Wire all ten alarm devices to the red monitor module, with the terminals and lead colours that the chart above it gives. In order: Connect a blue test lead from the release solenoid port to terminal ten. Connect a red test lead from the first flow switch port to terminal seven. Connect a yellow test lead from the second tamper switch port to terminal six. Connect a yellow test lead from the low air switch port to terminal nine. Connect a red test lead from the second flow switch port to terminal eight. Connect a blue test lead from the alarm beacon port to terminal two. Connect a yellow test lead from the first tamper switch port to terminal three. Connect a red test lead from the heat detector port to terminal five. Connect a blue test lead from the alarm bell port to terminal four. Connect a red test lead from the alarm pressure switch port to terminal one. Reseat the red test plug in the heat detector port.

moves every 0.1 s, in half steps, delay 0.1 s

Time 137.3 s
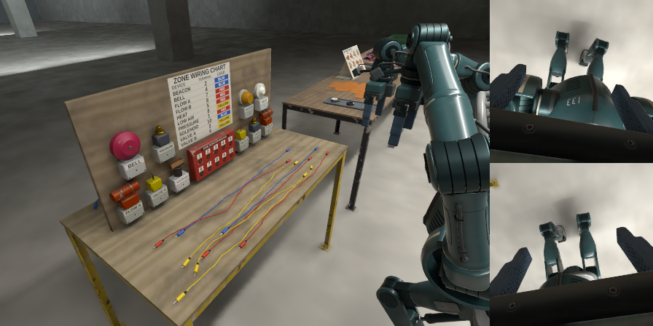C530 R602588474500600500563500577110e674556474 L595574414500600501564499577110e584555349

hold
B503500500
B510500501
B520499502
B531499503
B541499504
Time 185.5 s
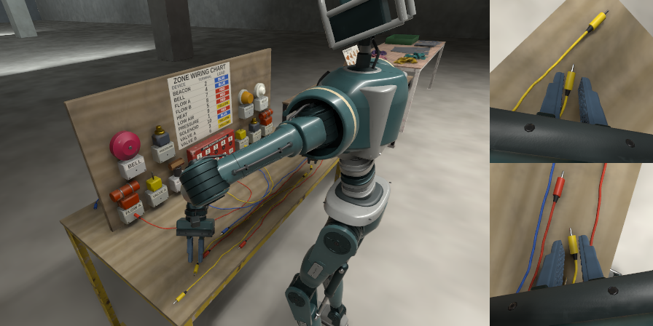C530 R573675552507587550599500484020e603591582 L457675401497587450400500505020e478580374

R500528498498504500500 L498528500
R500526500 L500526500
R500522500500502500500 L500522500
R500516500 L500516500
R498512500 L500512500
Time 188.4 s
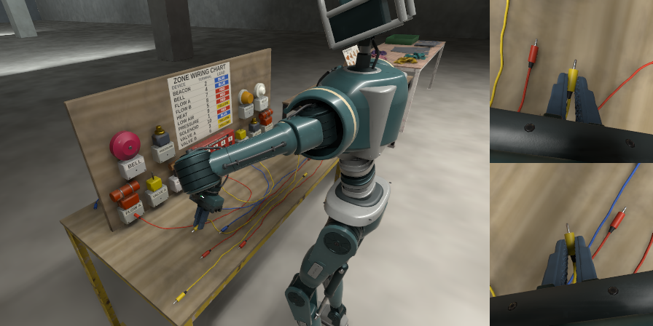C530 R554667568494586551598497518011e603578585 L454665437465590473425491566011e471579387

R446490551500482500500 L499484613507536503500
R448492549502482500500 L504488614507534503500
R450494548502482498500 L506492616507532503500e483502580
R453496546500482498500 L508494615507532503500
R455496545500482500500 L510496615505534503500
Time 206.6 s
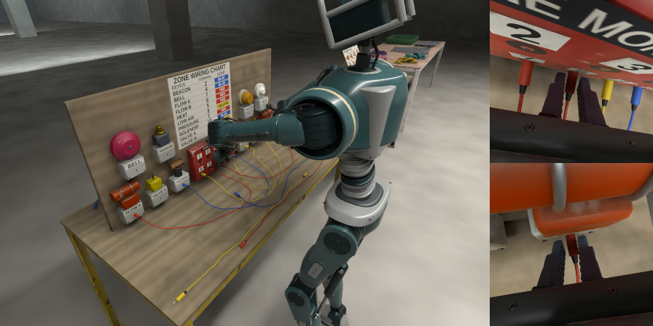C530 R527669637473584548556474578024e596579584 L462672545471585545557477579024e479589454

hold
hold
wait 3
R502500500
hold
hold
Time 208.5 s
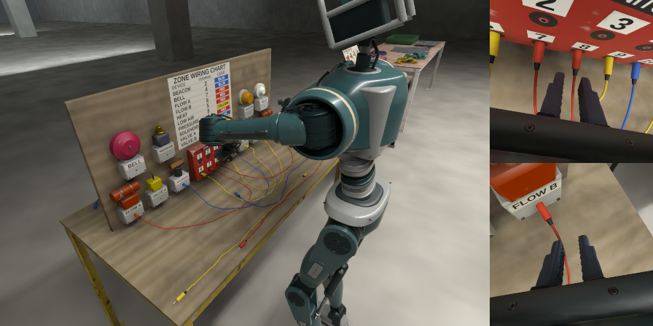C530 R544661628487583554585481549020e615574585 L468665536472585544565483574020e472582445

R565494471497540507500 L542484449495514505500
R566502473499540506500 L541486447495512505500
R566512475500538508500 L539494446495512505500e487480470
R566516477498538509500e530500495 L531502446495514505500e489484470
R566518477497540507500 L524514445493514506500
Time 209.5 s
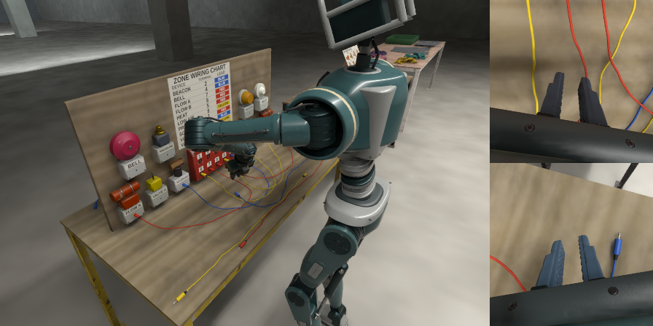C530 R579666614514585551598495481020e633575582 L483668508474586543581495558020e467580427

R560526476497538507500 L507524459497510503500
R557526479497534507500 L505520468497506503500
R542522484499526506500 L505514478498504502500
R526516490499518504500 L503508487e500512484
R511506495 L501504494500502500500e501510487
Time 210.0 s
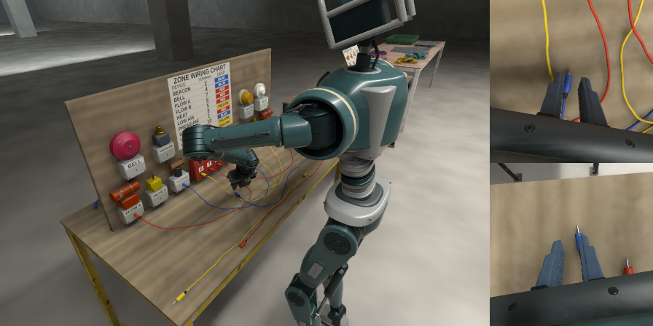C530 R593672610523587545589501454020e637575580 L485673499474586543585499552020e467582422

R504502499 Le501506494
hold
hold
R500508500 L500510502
R500518502 L502524502500498500500
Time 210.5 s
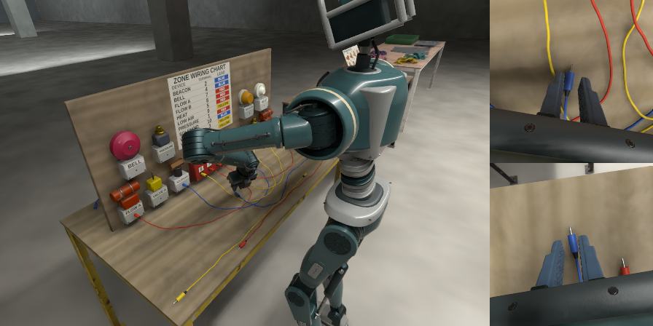C530 R593673609523587544588501452020e637576580 L485674499475587543586499552020e467584422

R500526502 L503532503
R500528502500502500500 L503530503500498500500
R500524500 L503522503
R500520500 L504516501
R500516500 L502512502
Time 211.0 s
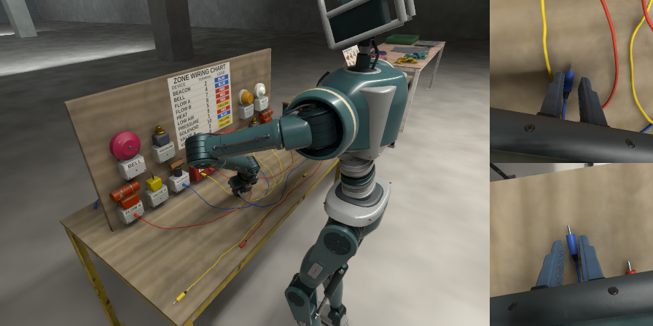C530 R593679609524587543587501451020e634578581 L486680499474587543585499553020e468589424

R500512500 L500510502
R500506500 L500506500
hold
R500500500
R500500500500500500480 L500500500498500500480
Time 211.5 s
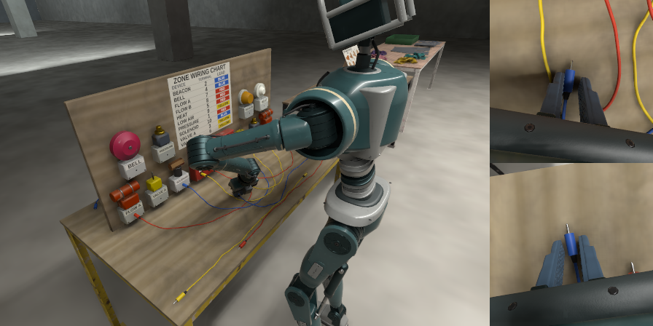C530 R594681609523587543587501451020e633579581 L486682499474586543585499553020e469590424

hold
L500500500500500500500
L500500500
hold
hold
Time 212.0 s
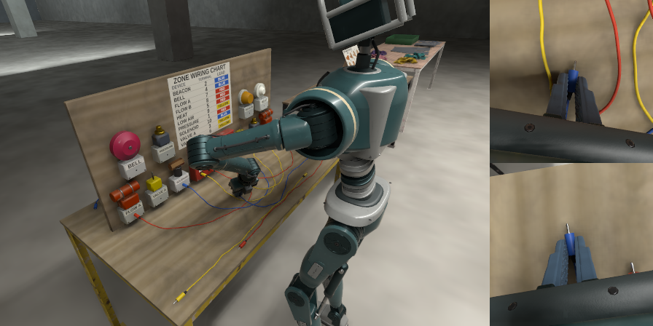C530 R594681609523587543587501451011e633579581 L486682499474587543585500553011e469590424

R498488498500494500500 L500488500500498500500
R493474497500486500500 L498474500500496500500
R481454496500476500500 L493456504502494500500
R467438497500468500500 L488444509502492498500
R445430502500464500500e518476496 L480440519502490498500
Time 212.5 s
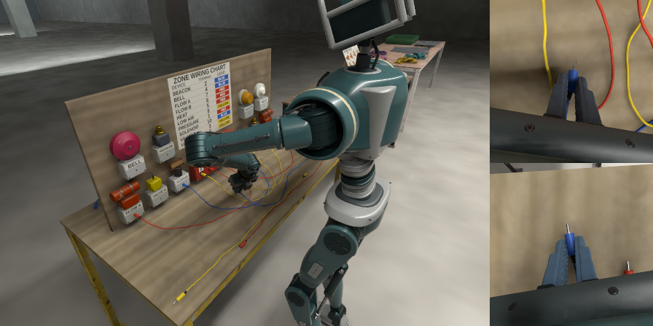C530 R590673609516587547594501466011e638575580 L485674500473587542583498556011e467585423

R429432504500462500500e500478502 L473444527502490498500
R415436505500464500500 L470448531502490498500
R409438505500464500500 L467448534502490498500
R402438504500466500500 L467452534502490500500
R400440502500466500500 L467454534502490500500
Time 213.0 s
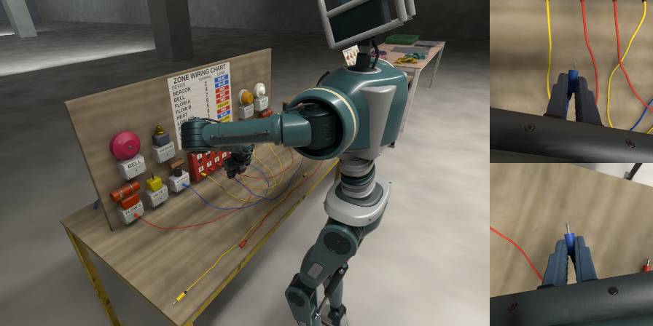C530 R568655610500587550600501498011e634571582 L477660508471586541577496564011e466576425

R403442498500468500500 L469458534502490498500
R402440494500466500500 L469460536502492498500
R403440487500466500500 L473468533502492500500
R404442483500468500500 L474476531502490500500
R404442477500468502500 L476488530503490497500e503490524
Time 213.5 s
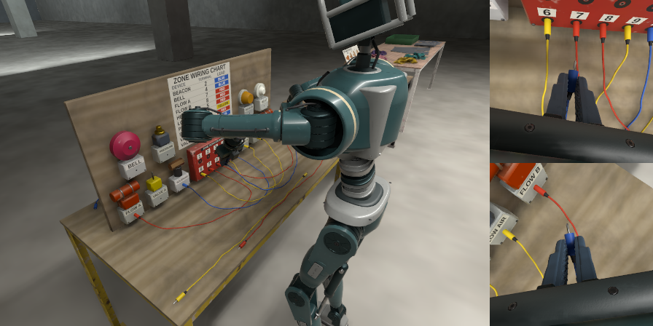C530 R543640607486587548596500528011e622568585 L469651517469586540571494570011e466571430

R408440474500466502500e450474505 L478496530503492497500e505498523
R415444470500464500500 L482500527502492500500e505502521
R416444466500462500500 L483500526502490500500
R424464462500462500500 L487510524502490498500
R426470466500462500500e457484500 L487506524503490497500
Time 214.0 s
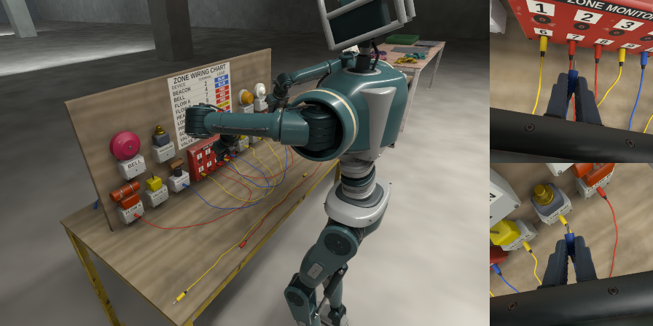C530 R521626599471587541582500557011e610564586 L465651524467586538565491575011e468571436

R438490469500462500500e467488499 L488510521503490497500
R445504476500462502500 L486514520502490500500
R458514487500466500500 L485516516502490500500
R466514495500472500500 L485514516502492500500
R478510501498484500500 L486510511
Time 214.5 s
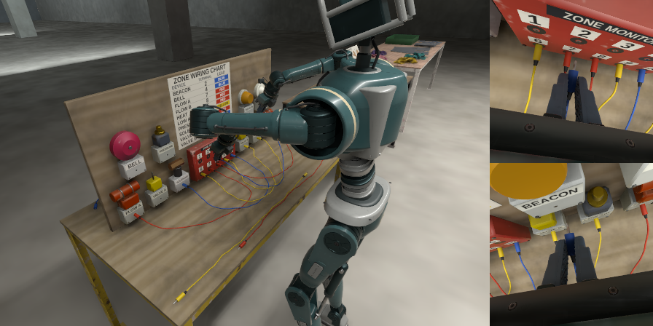C530 R508626594460587530561500580011e603563585 L461654529465586537558489581011e470575441

R486506503 L490504509
R495500503500498500500 L493500504500500500500
hold
L500500500
hold
hold
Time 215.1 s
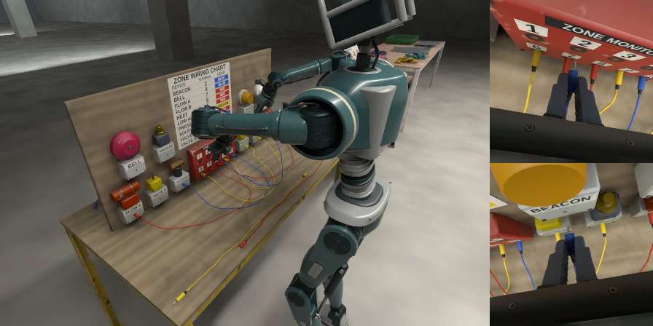C530 R506627594459587529558500581011e602563585 L459655530465586537558489581011e470575442

R495500503 L495500505502498502500
R488498509 L490500509503498505500
R484498510500500498500 L486500511
R484498512 L486500509
R486500509 L486498509
R490500509 L490500509
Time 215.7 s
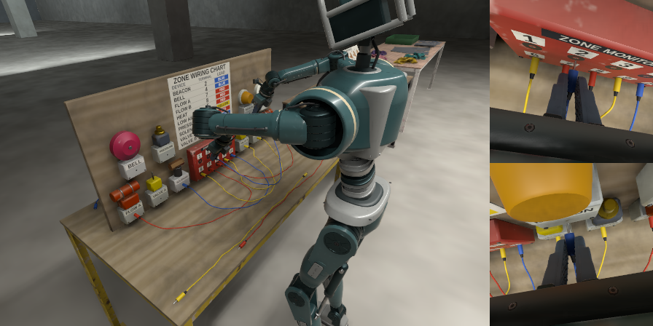C530 R503627596460587529558500581011e598563585 L457655532463585538557489581011e471576443

R493500506 L493500506
hold
hold
hold
R490500509500500502500 L490498509502500502500
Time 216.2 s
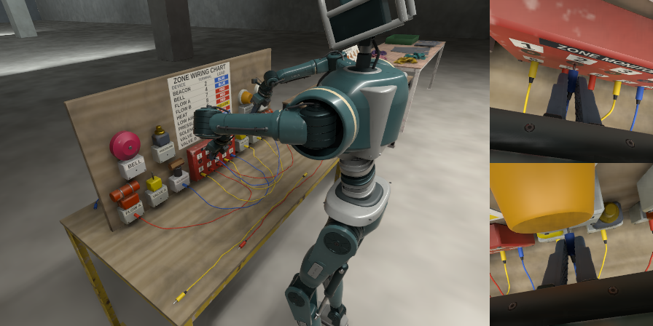C530 R502627597460587528558500581011e598563585 L456655533463585538557489581011e471576444

R482500512501500504500 L480500513503500503500
R477500518503500503500 L477500518503500503500
R475500518503500505500 L475500518503500505500
R477500518
L482498512
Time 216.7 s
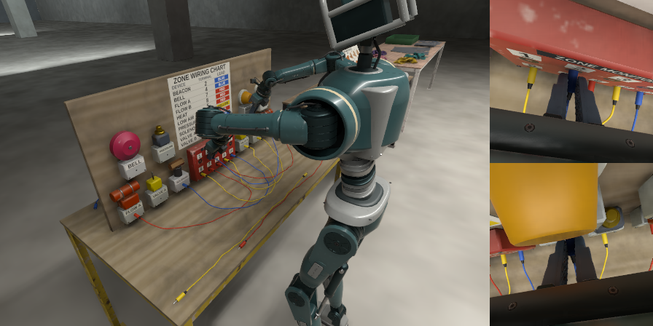C530 R500627598460587528558500581011e595564584 L454655534462584538557489581011e472577446

hold
hold
R493500506502500502500 L493498506502500502500
R502500500 L502498500502500500500
R503500497500500500500 L503498497
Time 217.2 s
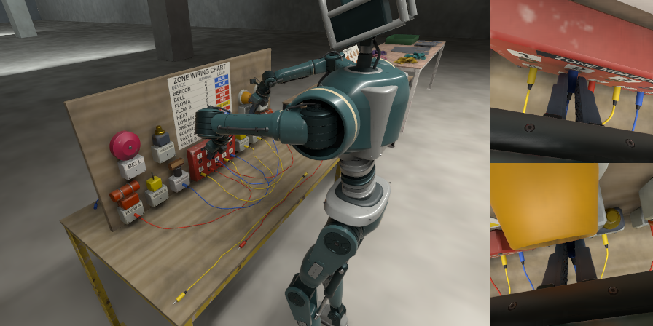C530 R499627599460587529558500581011e596564585 L454655534462584538557489581011e471577445

hold
hold
R502500500500500500513 L502498498500500500513
hold
hold
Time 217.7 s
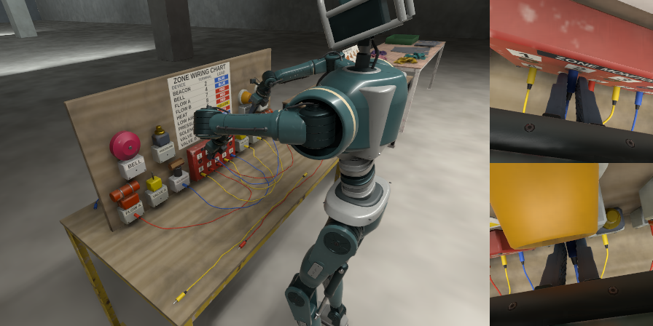C530 R500627598460587529558500581023e596564585 L454655534462584539557488581021e471576444

hold
R500500500
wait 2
R502494500500502500500 L502494498500498500500
R503490497500504500496 L505488493498494500496
R510484491500510500500 L513478476498490498500
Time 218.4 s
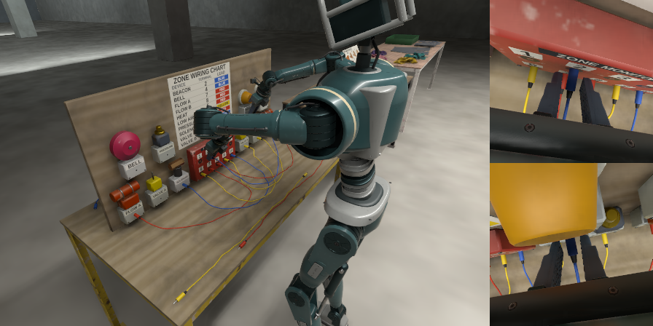C530 R500626598460587529559500581023e596563585 L454654533462584538557489582024e471576444

R520482481500516500500 L521476456500484498500
R532480468500522500500 L529478430500476498500
R542482458500526500500 L537484410498472498500
R550486452500530500500 L540488396498470498500
R554492449500532500500e515486501 L537490393498468498500
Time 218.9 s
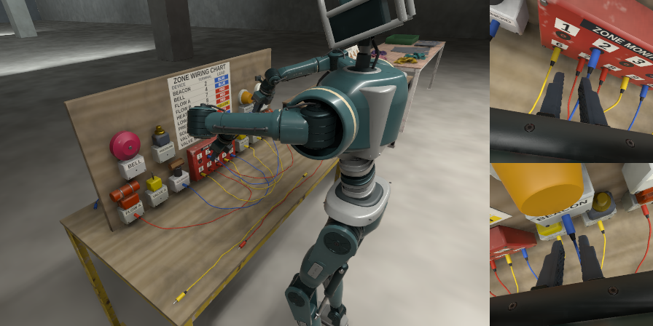C530 R508622591465587536572500569020e601561585 L461649517457585530541489591020e467572433

R553494445500532500500 L526498389496468499500
R553498447500532500500 L513506388496468499500
R552508449500532500500 L498516385496468499500
R548520452500532498500 L490518383498468498500
R545536453500532498500 L484520385498468498500
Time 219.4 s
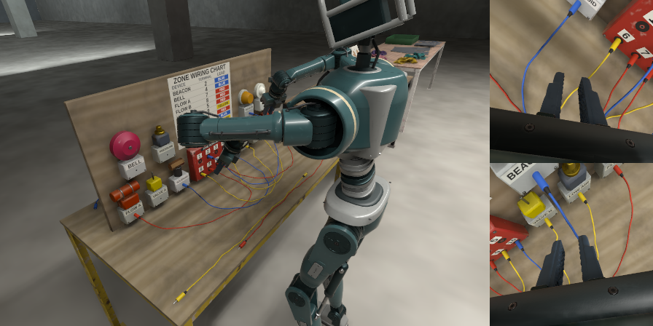C530 R522622578477587544589501546020e601560585 L465650488451586514513491599020e465572415

R541548456500532500500 L484522387498468498500
R542552458500532500500 L484522387496468499500
R542554460500532500500 L484522385496468499500
R542552458500532500500e468526493 L484520385498468498500
R542552458500532500500e468526493 L486520384498468498500
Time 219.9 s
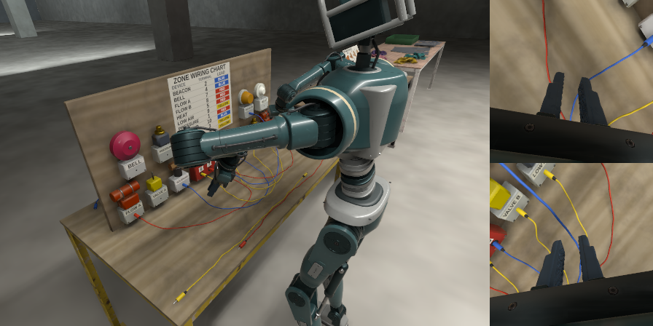C530 R533634567490587549598500519020e594567584 L461655459450587498485493599020e469574393

R542552458500532500500 L486522384498468498500
R542554458500532500500 L486520386496468499500
R544554457500532500500 L486520386496468499500
R542552458500532500500 L487520388498470498500
R542552458500532500500 L487522388498470498500
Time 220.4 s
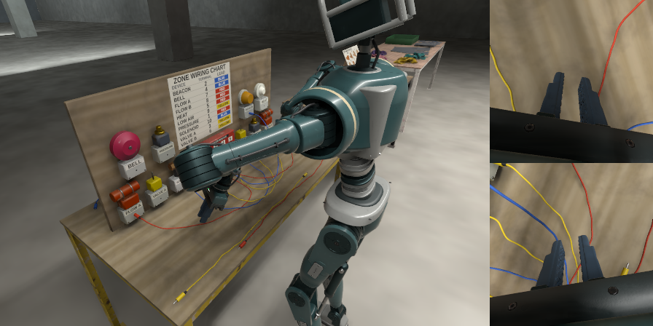C530 R544648555505587550599501490020e587577582 L457660428454587482457496590020e479574372

R541552456500532500500 L486520386498468498500
R541552456500532500500 L486520386498468498500
R542552458500532500500 L487520388498468498500
R541552456498532500500 L487522390496468499500
R540550458498530500500 L488524396496470499500
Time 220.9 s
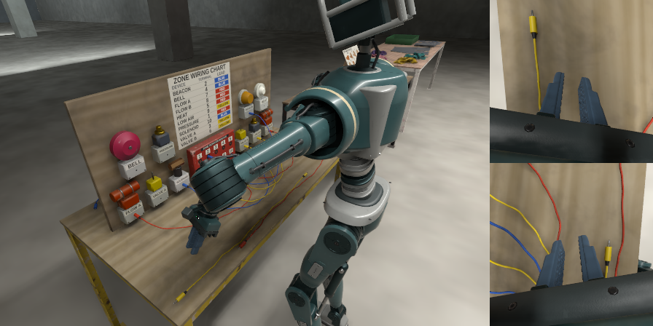C530 R555662544519587546592501462020e583590578 L454666399462587469434498575020e491572358

R536548461500528500500 L488528402498472500500
R533542466500526500500 L491530414498476500500
R525530476500520500500 L492524438498482498500
R515518484500512500500 L495518462498488498500
R506508492 L498508484
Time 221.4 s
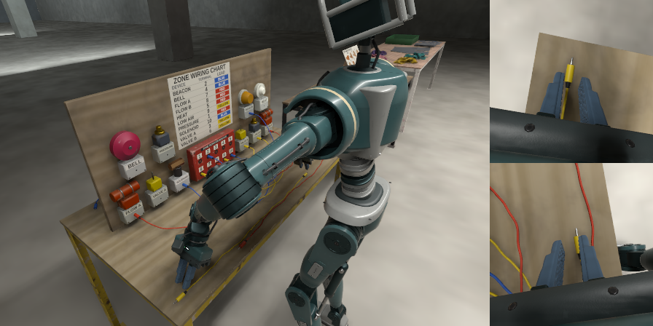C530 R563672536528587541582500442020e584599574 L451672377471586459419500559020e494571355

hold
hold
hold
R498510502 L497508503
R497520503500502500500 L493518506502500502500
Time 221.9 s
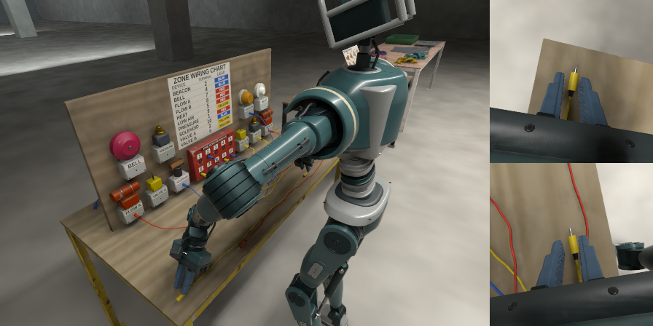C530 R563673535529587541581501441020e584600574 L451674376471586459419500558020e494571355

R496526501 L493526506
R496526501 L495528503
R498524500498500500500 L497526503
R500522500 L498522500
R500518500 L500516500
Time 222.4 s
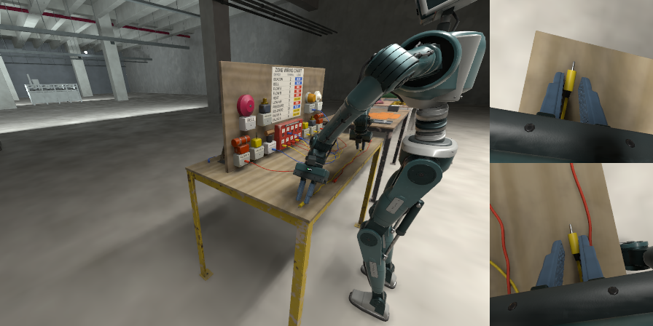C521 R678598552534587536573500432020e703520586 L548598407466587463426499567020e585491385

R500512500 L500512500
hold
hold
hold
R500500500500500500480 L500500500500498500480
hold
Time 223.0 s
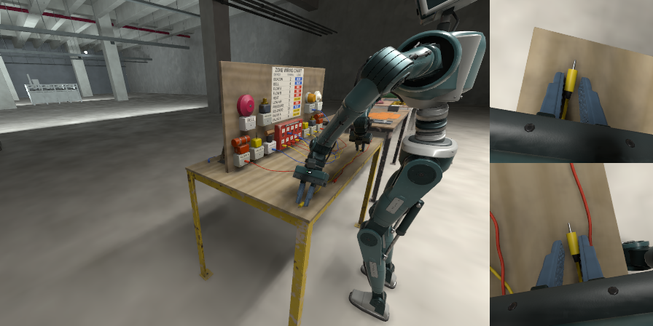C521 R678599552533587536573500432020e703521586 L548600407466587463426499567020e585492386

L500500500500500500500
hold
hold
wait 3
R497490499501494502500 L501490502500506500500
R494478500501488502500 L500476506500512500500
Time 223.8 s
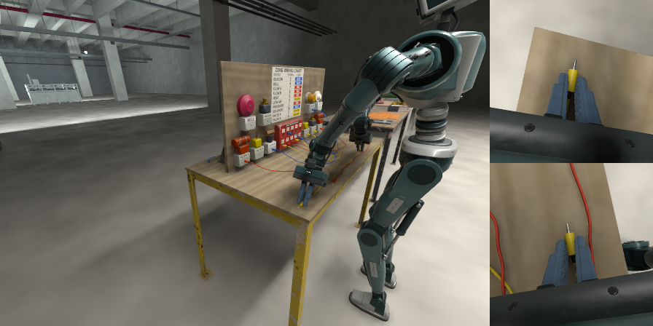C521 R678599552533587536573500432011e702521586 L548600407466587463425499567011e585492385

R484462502499478503500 L495460517498522501500
R472450505499470504500 L491452529498532501500
R452444515500464506500 L479452550498536501500
R434448523499464504500 L472458565498536501500
R418452531499464504500 L463464581498536501500
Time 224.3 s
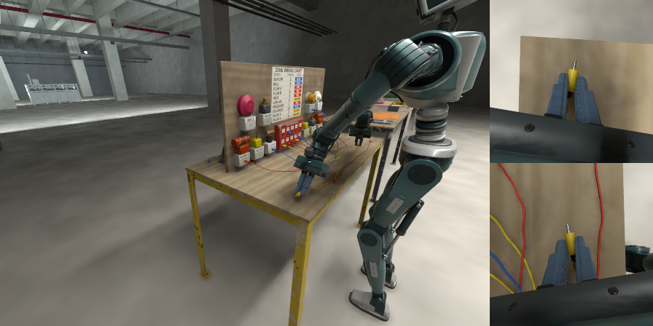C521 R670588554520588543588504452011e699512589 L545589415458586471444500583011e588489381

R408454534500464506500 L460466590497536499500
R404454534500466506500 L457468596497534499500
R402456534500466506500 L459470599498534501500
R401458533500466506500 L461476601498534501500
R398460529500466506500 L464482604498534501500
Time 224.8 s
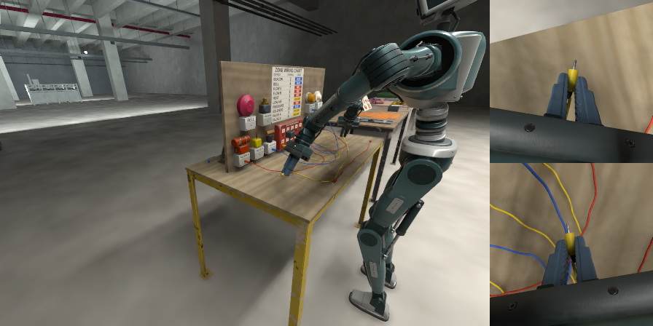C521 R646576562502589546598508481011e692501590 L535581439451586484472502596011e581491391

R399464525499466504500 L468488602498534501500
R397468521499466504500 L471490604498534501500e465502563
R400478516500466506500e468476488 L477492603498534501500
R400486512501464508500 L483496603498536501500
R405494506500462506500 L491500601498538501500
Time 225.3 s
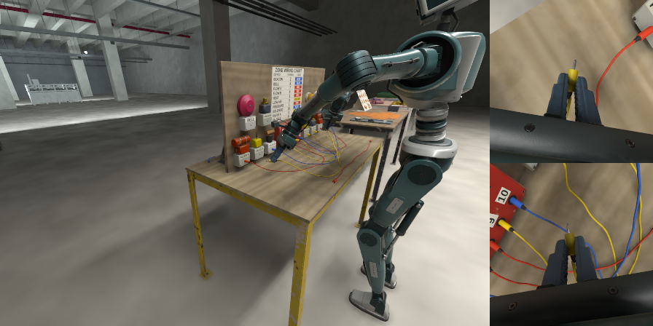C521 R620568568484588544599512512011e684494587 L527578466448585498503505600011e572492407

R407498501498462507500 L494502598498538501500
R414502496498462507500 L500502591498536501500
R423504493500462506500 L503504582497536499500
R433506490500462506500 L506510572497536499500
R440508487500464506500 L508518565498538501500
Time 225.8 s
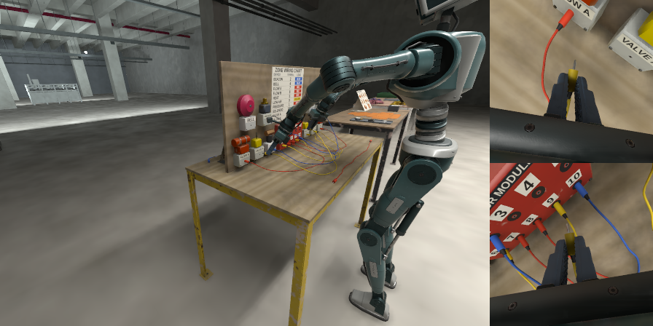C521 R597568567465587535588517544011e677494583 L527579490450586513536507593011e569494421

R448512491500464506500 L507526557498538501500
R456514494500464506500 L504532547498536501500
R464514500498466507500 L500532536498532501500
R472514504498472505500 L495528529498526501500
R483510506499484503500 L492518520500516500500
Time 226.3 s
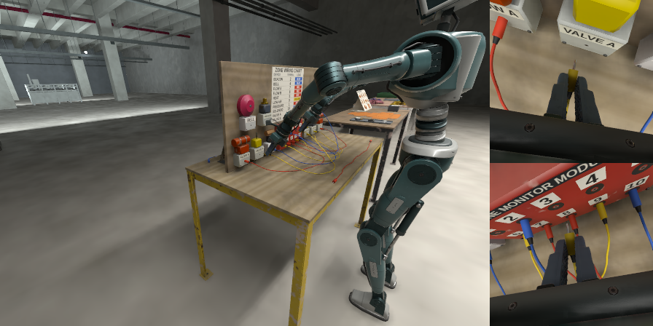C521 R585571565452585521569522569011e676496582 L528586503455586526563509577011e568497429

R489504506501494502500 L493510511
L497502503500502500500
hold
R500500500
L500500500
